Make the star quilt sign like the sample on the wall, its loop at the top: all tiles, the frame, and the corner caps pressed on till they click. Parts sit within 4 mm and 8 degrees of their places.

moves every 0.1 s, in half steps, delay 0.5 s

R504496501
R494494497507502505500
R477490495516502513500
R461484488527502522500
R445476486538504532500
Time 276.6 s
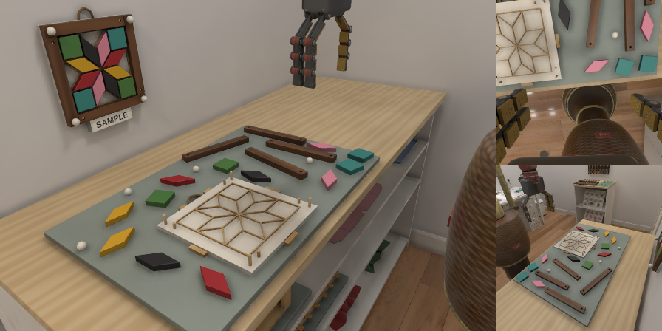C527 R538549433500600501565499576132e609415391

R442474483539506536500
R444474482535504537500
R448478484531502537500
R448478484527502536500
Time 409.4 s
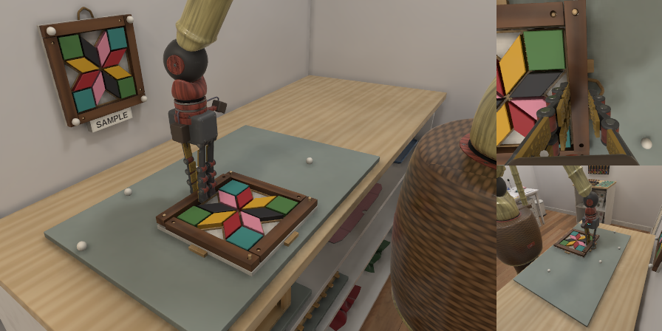C527 R471606426500600500420499560024e530452405

hold
hold
hold
R502496500500500500510
R502496500500500500507
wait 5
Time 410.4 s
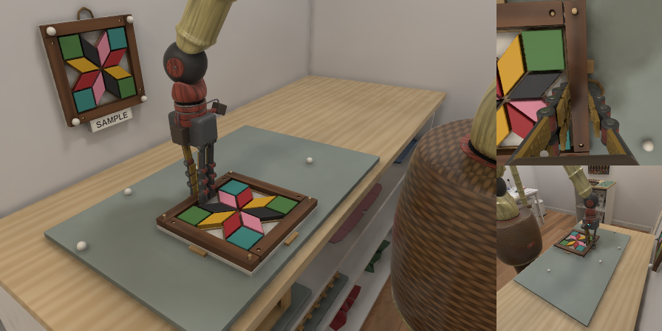C527 R471607426500600500420500560024e530452405

R504482499
R502464500500500500497
R481448505
R456442514
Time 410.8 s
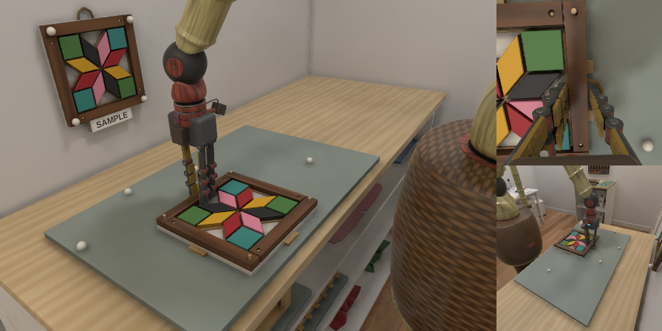C527 R471607426500600500420500560031e530452405

R424456523
R401480528
R390496530
R390498532
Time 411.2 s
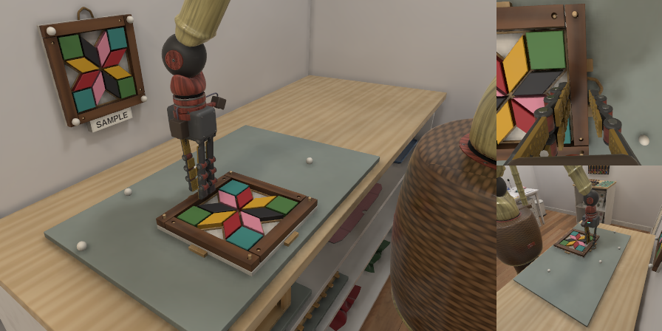C527 R470601427500600501420499560028e532449404

R398500532
R407504529
R430520520
R458536512
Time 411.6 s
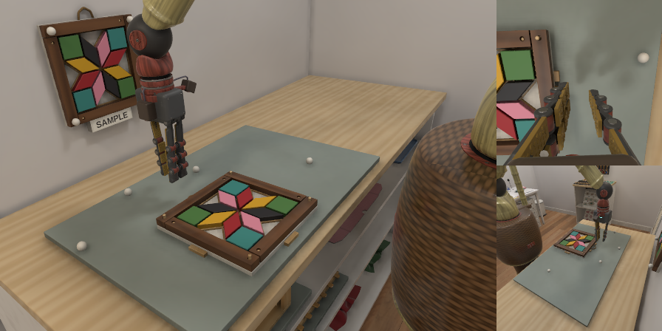C527 R449595433501600500420500560028e524456406

R483534506501500504500
R497522504
R502506500
hold
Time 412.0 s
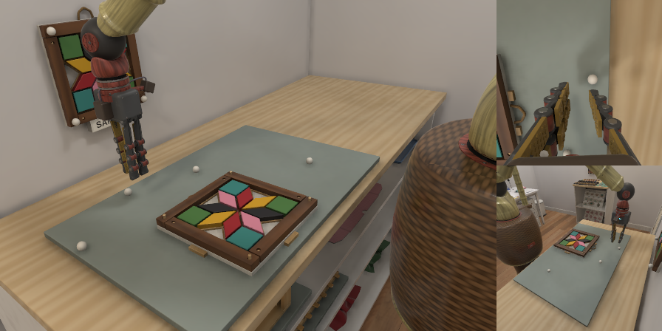C527 R428598439501600500420501560028e513472409

hold
R504498501
hold
hold
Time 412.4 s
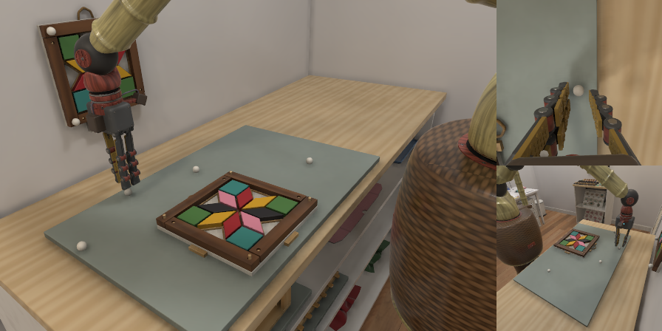C527 R426604439500600501420499560028e511477410

hold
hold
hold
R504510501
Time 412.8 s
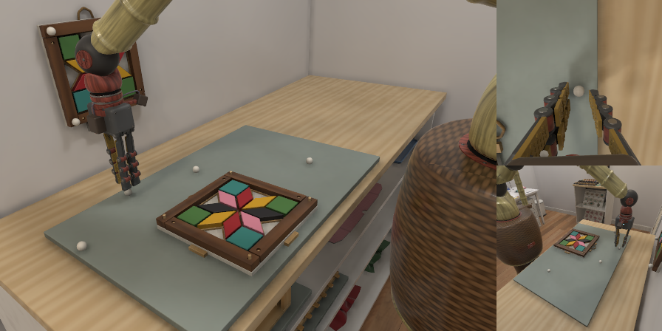C527 R426604439499600501420499560028e511477410

R506524501
R506528501
R502520500
R504508501
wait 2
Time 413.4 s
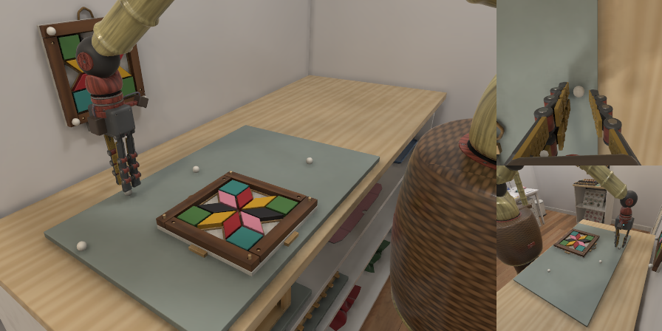C527 R426607439500600501420499560028e511479410

R502494498500500500472
R502496500
hold
hold
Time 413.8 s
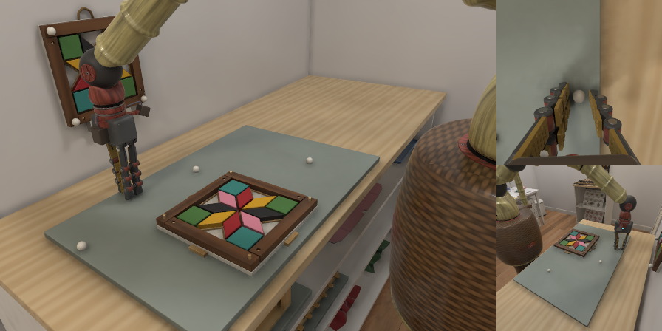C527 R426610440499600501420499560028e510481411

hold
hold
hold
hold
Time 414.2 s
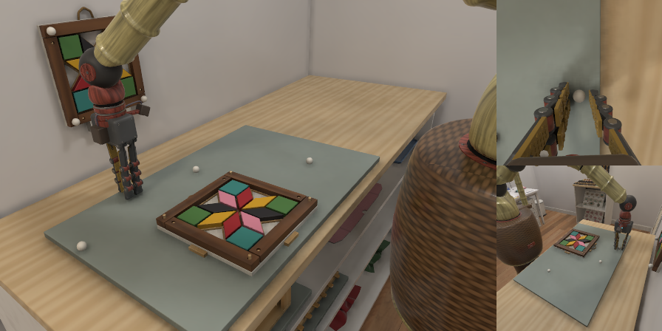C527 R426610440500600501420499560028e510481411

hold
hold
R504492499
R504478499
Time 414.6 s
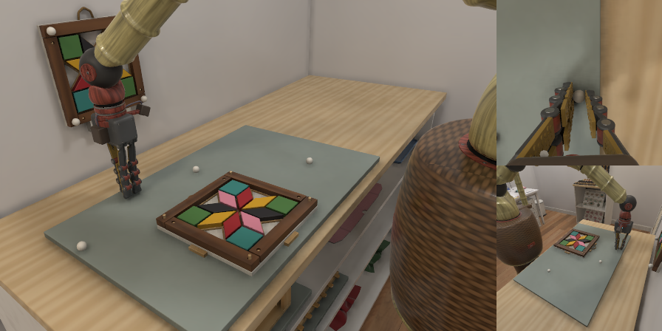C527 R426610440500600501420499560016e510481411

R505462497
R514442486
R529434470
R548446446
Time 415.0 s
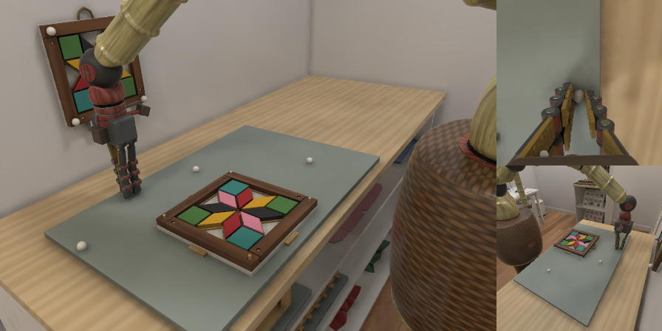C527 R426610440500600501420499560016e510481411

R565468427
R573486416
R571494415
R571498419
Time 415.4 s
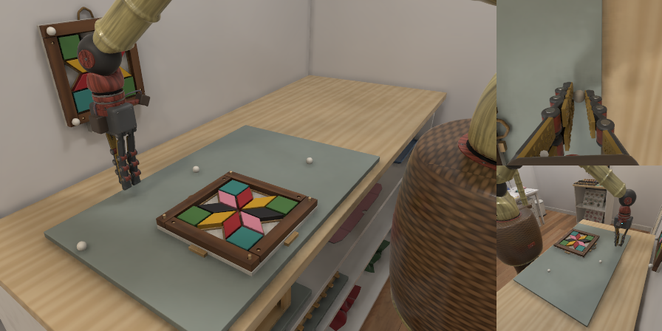C527 R429600436499600501420498560016e514471408

R565500427
R553504441
R541512457
R522516477
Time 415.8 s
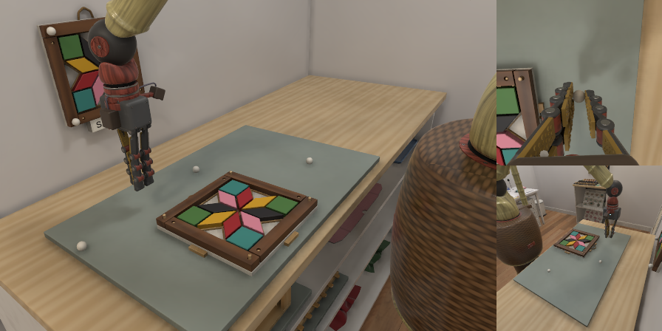C527 R443596419499600502420498560016e522457399

R509516493
R502508500
hold
hold
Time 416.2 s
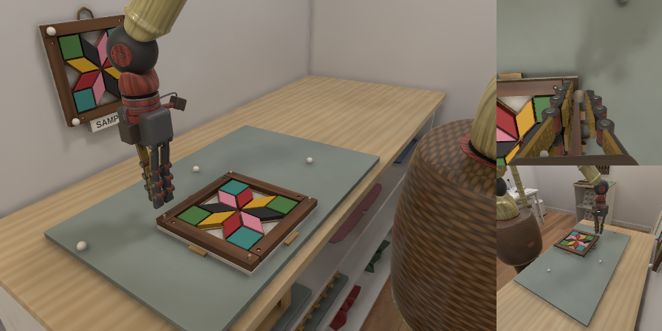C527 R454598406499600501420499560016e526451392

hold
hold
hold
hold
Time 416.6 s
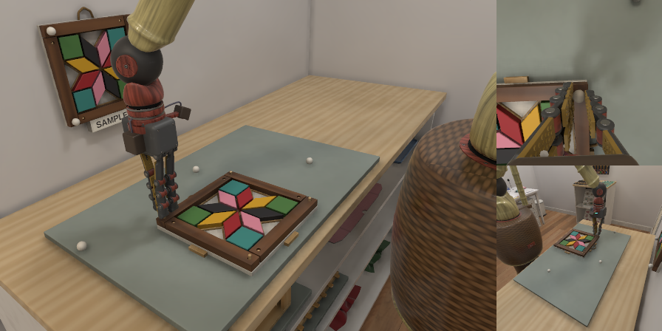C527 R455600405500600501420499560016e525452392

hold
R502502502
R501506504
R501510504
R502508502
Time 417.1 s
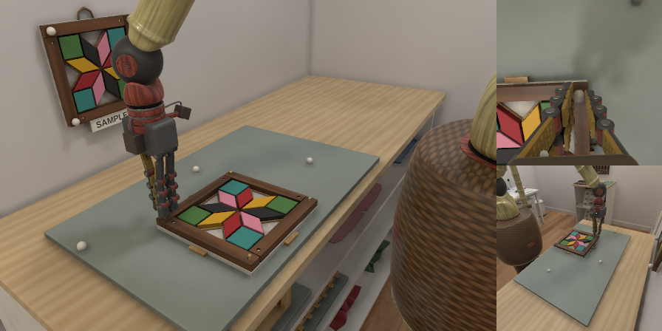C527 R455600405500600501420499560016e526452392

R502506500
R502510500500500500500
R502512500
R502506500
R502506500
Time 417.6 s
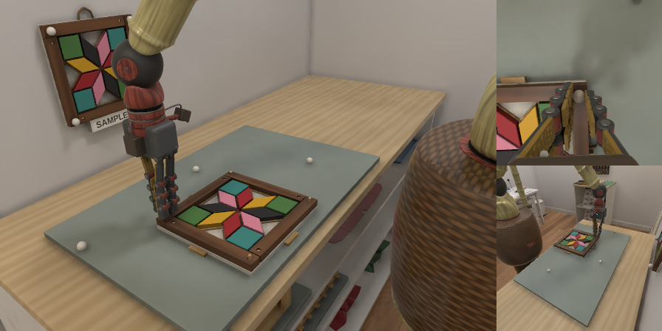C527 R455602405500600501420499560016e524454392

R502508500
hold
hold
R502502500
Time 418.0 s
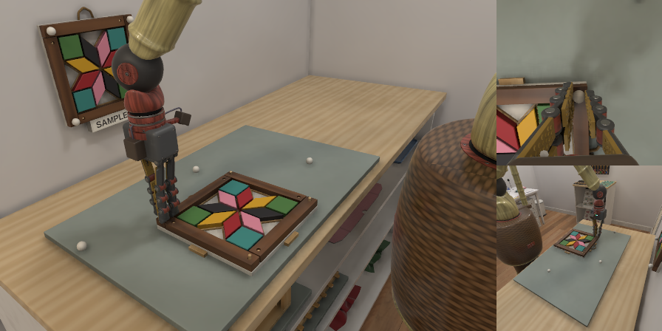C527 R455604405500600500420500560016e524455393

R502496500500500500510
R502496500500500500508
hold
hold
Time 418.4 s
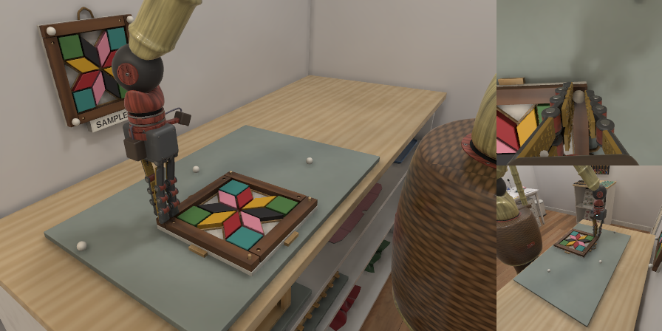C527 R455604405500600500420500560016e523455393

hold
R504494501
R504490501
R500478498
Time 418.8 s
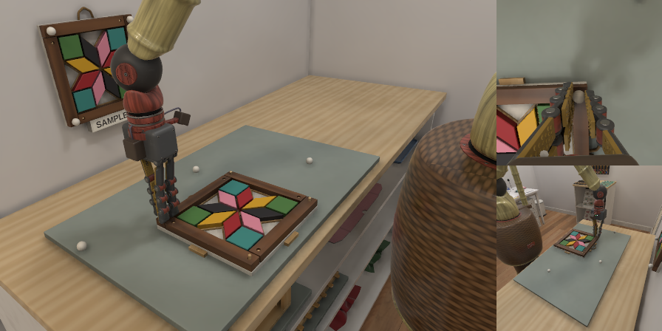C527 R455604405500600500420500560016e524455393

R491462495500500502504
R464456485
R433462474
R408478464
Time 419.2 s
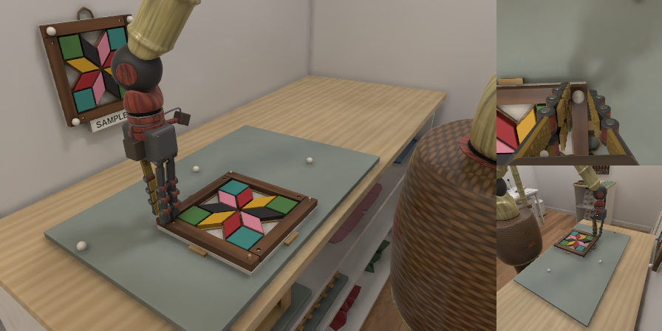C527 R455603405500600500420500560024e524455393

R393492458
R393502458
R405508462
R431522472
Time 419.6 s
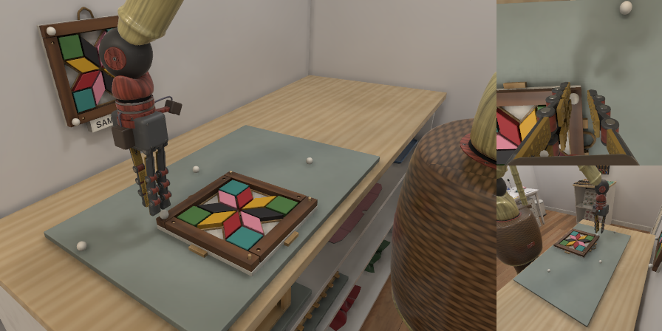C527 R447596402499600500420499560024e523454390

R458534482
R485532494
R498520500
R504508501
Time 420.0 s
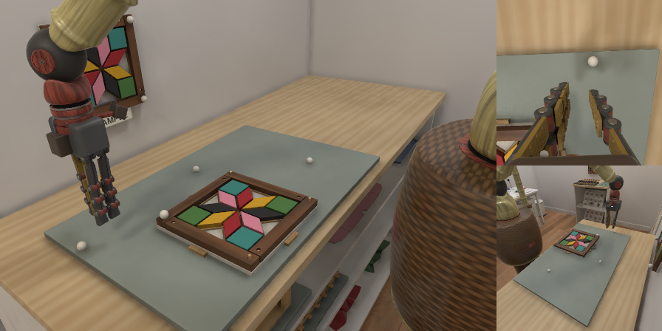C527 R423597393501600501420500560028e511468386

R504500501
hold
hold
R502512500
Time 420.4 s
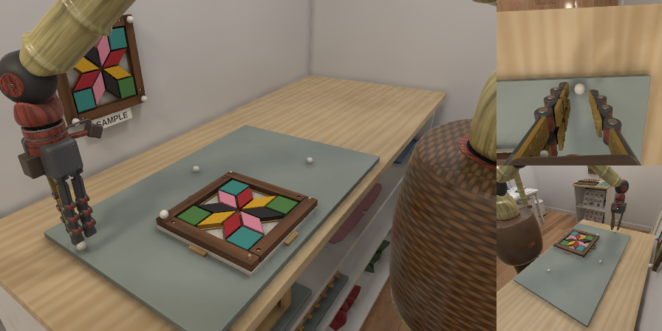C527 R417603391500600501420500560028e507476384

R500524500
R502528500
R502518500
R506510501
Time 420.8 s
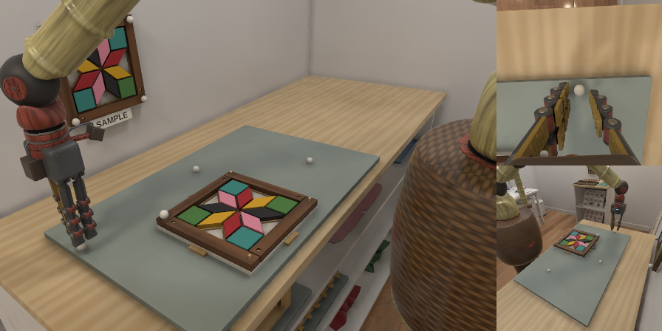C527 R417604391499600500420499560028e507477385

R504498501
hold
R504494501500500500472
hold
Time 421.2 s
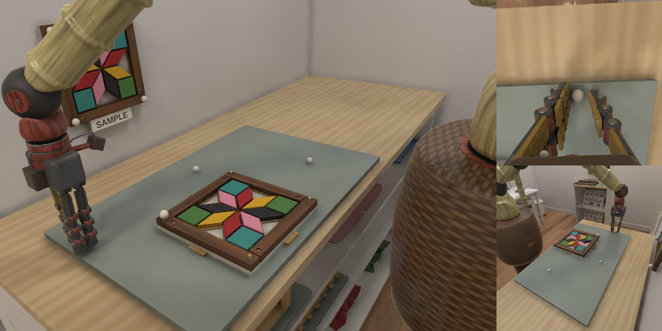C527 R417610391500600500420499560028e505481385

hold
R502496500
hold
hold
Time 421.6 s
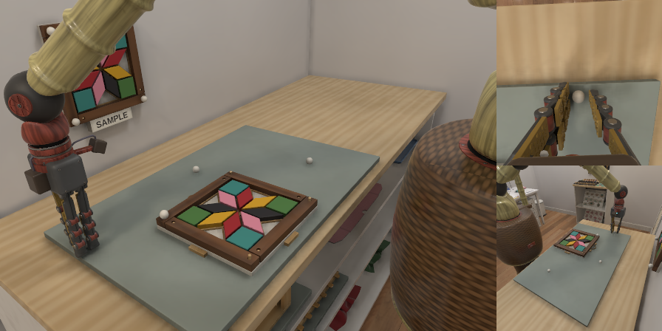C527 R417610391499600500420499560028e505481385

hold
hold
R504494501
R504478501
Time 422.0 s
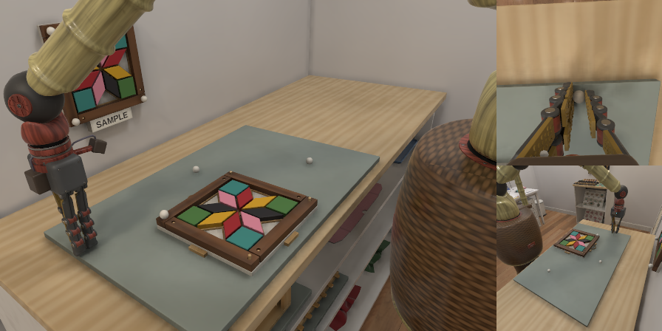C527 R417610391500600500420499560016e505481385

R506460499
R521442495
R544436490
R575446485
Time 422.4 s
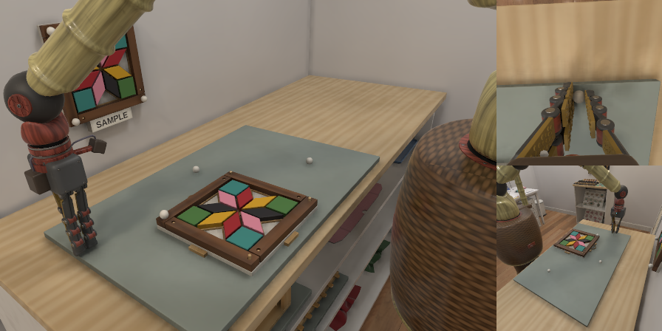C527 R417610391500600500420499560016e505481385

R600468478
R611488476
R611494476
R613498476
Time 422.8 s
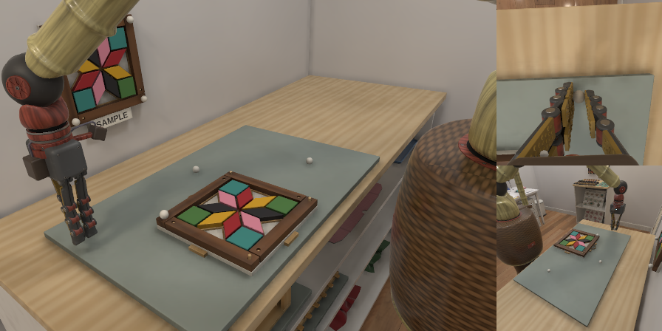C527 R421600390499600500420499560016e510470384

R613498476
R613498476
R613498476
R613498476
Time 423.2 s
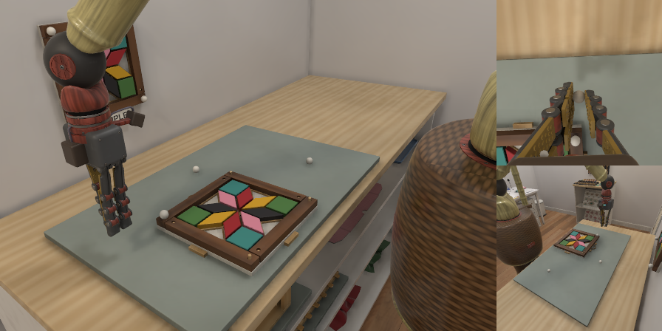C527 R443596385498600501420498560016e522454381

R610496478
R606496477500500498500
R598500478
R579508483
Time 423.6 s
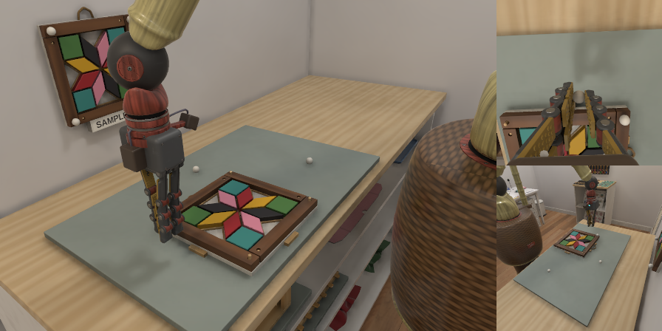C527 R468596380499600500420499560016e534444378

R556514490
R531518494
R512518498
R502508500
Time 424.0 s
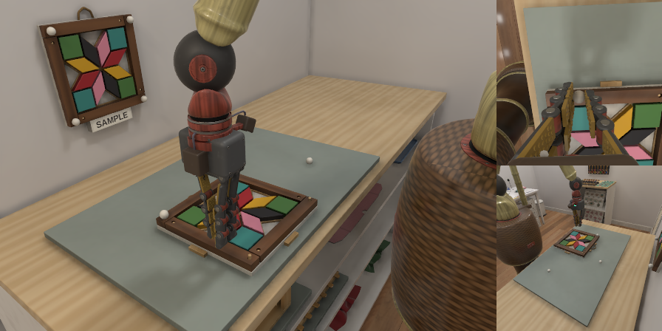C527 R490596374499600501420499560016e545437376

hold
hold
R504496501
hold
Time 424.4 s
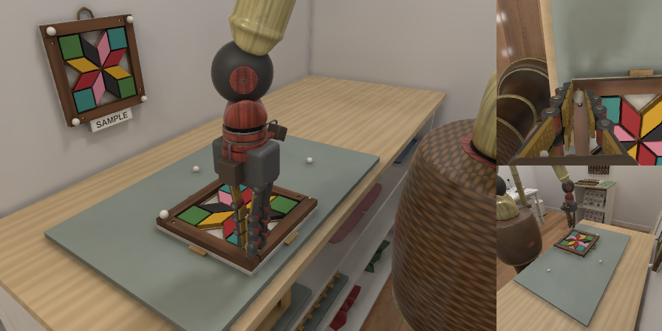C527 R498600373500600500420499560016e546437375

hold
hold
hold
hold
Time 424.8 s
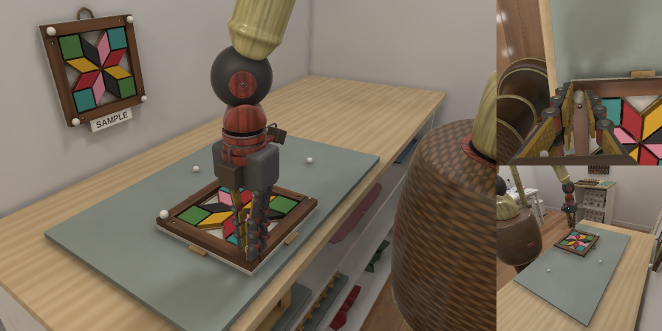C527 R498601373500600500420499560016e545437375

R502496500
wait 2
R500502498
R498506498
R500508498
R502508500
R504510501
R502514500
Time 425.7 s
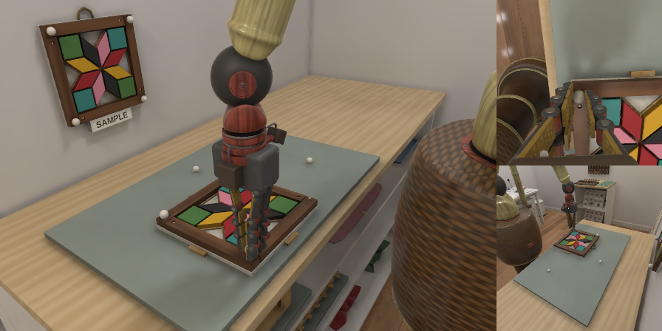C527 R498601373500600500420499560016e545438375

R502514500
R502510500
R502508500
hold
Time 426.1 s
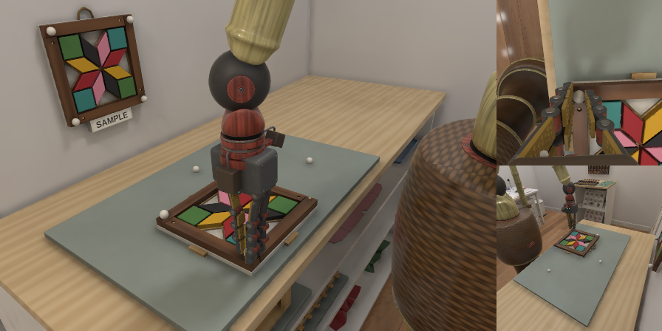C527 R497602372500600500420500560016e544439375

R502510500
hold
hold
hold
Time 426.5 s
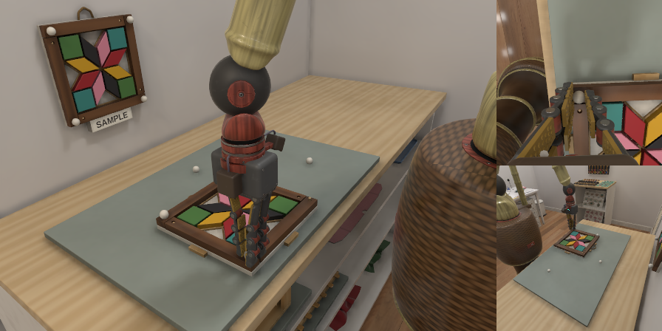C527 R497604372500600500420500560016e543440374

R502502500
R502498500500500502510
R502496500500500502508
hold
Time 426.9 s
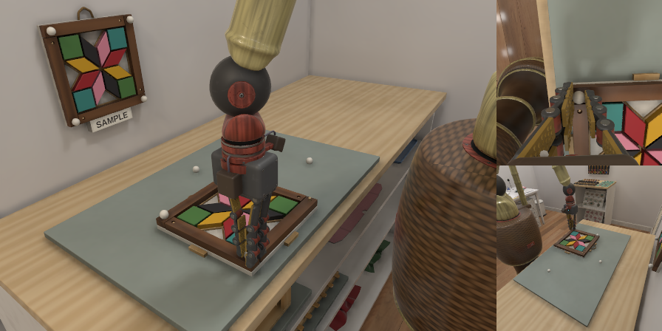C527 R497604372500600500420500560016e542440374

hold
hold
hold
R504494501
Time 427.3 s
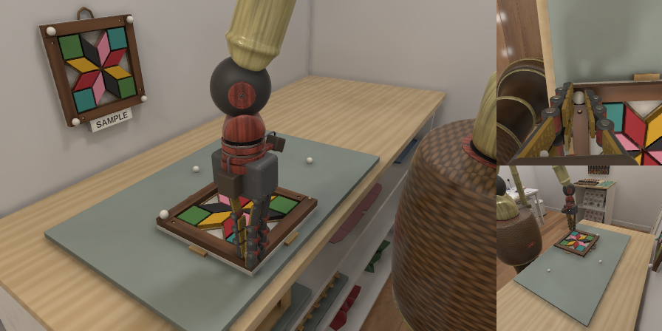C527 R497604372500600500420499560015e543440375

R504480503
R501464510500500500504
R491456533
R479458560
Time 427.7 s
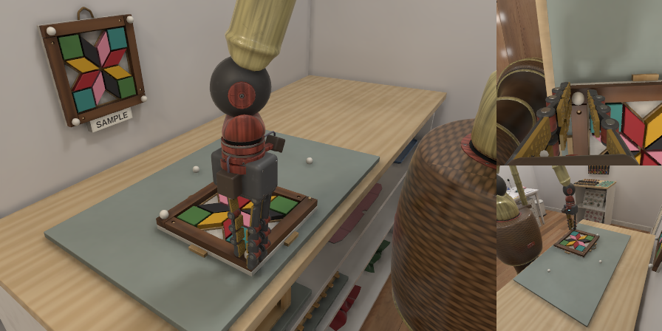C527 R497604372499600500420499560024e543440374

R469474586
R465490602
R462498606
R462496606
